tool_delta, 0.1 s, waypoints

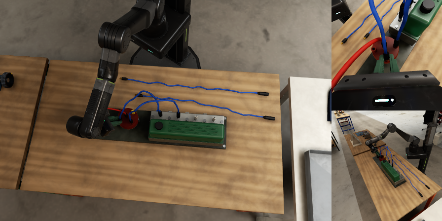R -266 1289 386, 53 78 33, 54 -1 -84, 14. Base. Camera 1434, -3 95 32, 100 4 0

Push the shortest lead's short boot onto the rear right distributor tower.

R493500511501497500486 B501499500
